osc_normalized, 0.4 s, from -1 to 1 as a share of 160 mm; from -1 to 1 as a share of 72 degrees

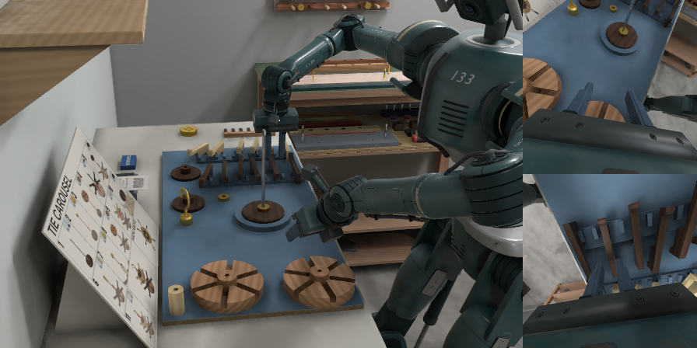R 361 -392 70, -1 -5 -100, 99 -10 0, 22. L 412 43 94, 17 -67 -72, -97 -23 -1, 58. Base. Camera 759 1068 756, -22 -87 -44, -97 24 1

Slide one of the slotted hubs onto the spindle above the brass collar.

[0.000, -0.002, 0.001, 0.000, 0.000, 0.000, 0.60, -0.024, 0.313, 0.008, 0.008, -0.001, -0.213, -0.06, 0.000, 0.000, 0.000]
